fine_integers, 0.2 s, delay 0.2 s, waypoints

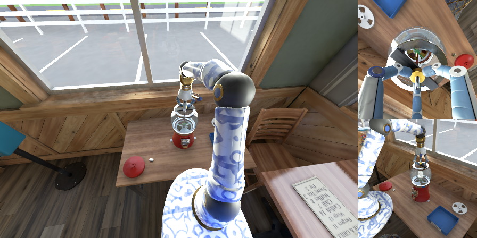R 556 38 366, 0 0 -100, -29 96 1, 24, tips 0 -20 131, 18 9 132, -17 9 131. Base. Head -7 49. Camera 18 141 883, 66 -8 -75, -12 -99 0
55591,3755,36559,4639,-31038,-81,2366,0,-1974,13115,1814,903,13154,-1725,905,13146,0,0,0,-1215,8486

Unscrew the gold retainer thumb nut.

55668,3867,36641,11538,-29287,-162,959,0,-1030,12586,339,218,12119,-301,217,12069,9,9,-8,-1219,8486
